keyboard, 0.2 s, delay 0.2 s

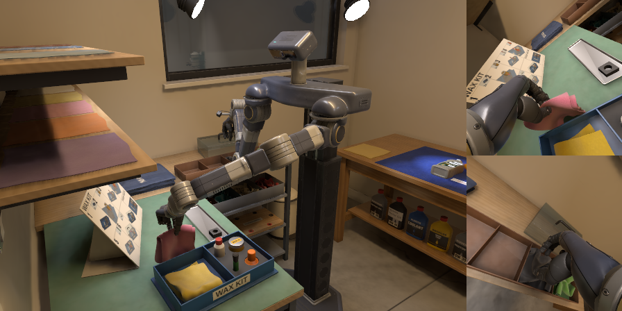R -44 572 1815, 1 100 0, -43 0 90, 36, tips 15 21 124, 24 72 126, 6 72 125, -10 41 66, -21 39 60. L -218 630 962, -6 99 9, 57 11 -82, 2, tips 15 -36 124, 22 -54 126, 5 -51 125, -10 -43 56, -22 -42 51. Base. Camera 1576, -1 35 94, 100 3 0

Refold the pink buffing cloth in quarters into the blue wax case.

L> d10 f6 s15 i1 j1 x2
